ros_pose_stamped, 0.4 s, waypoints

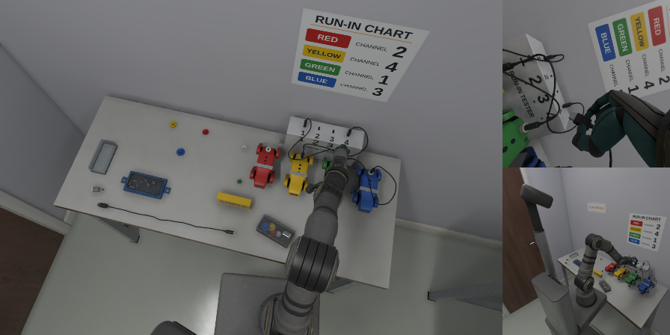R 544 -157 221, 38 -46 -80, 91 1 42, 5, tips 16 26 90, 15 48 90, 6 38 52. Base. Camera 61 87 1245, 38 4 -92, 10 -100 0
pose: {position: {x: 0.5441, y: -0.1574, z: 0.2215}, orientation: {x: 0.702, y: 0.639, z: -0.013, w: 0.313}}
gripper: {position: 0.0050}
thumb: {thumb_x: 0.0157, thumb_y: 0.0258, thumb_z: 0.0903}
index: {index_x: 0.0154, index_y: 0.0485, index_z: 0.0905}
middle: {middle_x: 0.0055, middle_y: 0.0382, middle_z: 0.0525}
base: {forward: 0.0000, left: 0.0000, turn_left: 0.000}

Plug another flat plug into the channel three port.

pose: {position: {x: 0.6229, y: -0.1503, z: 0.2163}, orientation: {x: 0.723, y: 0.570, z: -0.202, w: 0.334}}
gripper: {position: 0.0000}
thumb: {thumb_x: 0.0166, thumb_y: 0.0399, thumb_z: 0.0830}
index: {index_x: 0.0183, index_y: 0.0361, index_z: 0.0831}
middle: {middle_x: 0.0055, middle_y: 0.0375, middle_z: 0.0530}
